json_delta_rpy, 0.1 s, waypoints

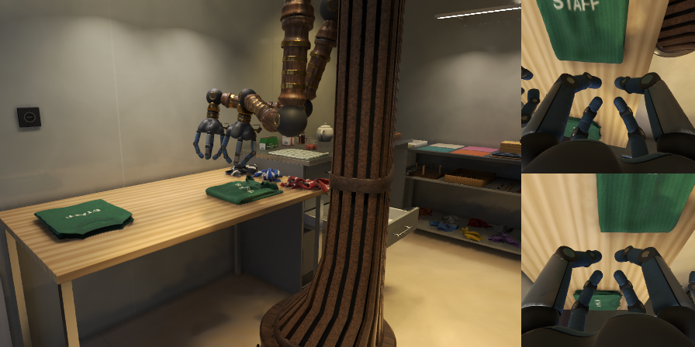R 628 -57 1008, 6 16 -98, -44 89 12, 40, tips 0 -30 179, 30 0 179, 0 30 179, -30 0 179. L 436 11 1009, 20 2 -98, -89 -43 -19, 41, tips 0 30 179, 30 0 179, 0 -30 179, -30 0 179. Base. Camera -332 1443 1319, 40 -89 -22, -91 -41 0

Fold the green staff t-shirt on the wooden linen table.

{"right": {"position": {"x": -0.2, "y": -0.4, "z": 0.1}, "rotation": {"roll": 0.2, "pitch": -0.1, "yaw": 0.1}, "thumb": {"thumb_x": 0.0, "thumb_y": -0.4, "thumb_z": 0.3}, "index": {"index_x": 0.3, "index_y": 0.0, "index_z": 0.2}, "middle": {"middle_x": -0.3, "middle_y": 0.5, "middle_z": 0.2}, "ring": {"ring_x": 0.1, "ring_y": 0.0, "ring_z": 0.0}}, "left": {"position": {"x": -0.1, "y": -0.4, "z": 0.2}, "rotation": {"roll": 0.2, "pitch": 0.0, "yaw": 0.0}, "thumb": {"thumb_x": 0.0, "thumb_y": 0.7, "thumb_z": 0.0}, "index": {"index_x": 0.5, "index_y": -0.1, "index_z": -0.2}, "middle": {"middle_x": -0.1, "middle_y": -0.7, "middle_z": 0.9}, "ring": {"ring_x": -0.2, "ring_y": 0.0, "ring_z": 0.4}}, "base": {"forward": -0.1, "left": -0.5, "turn_left": 0.0}}
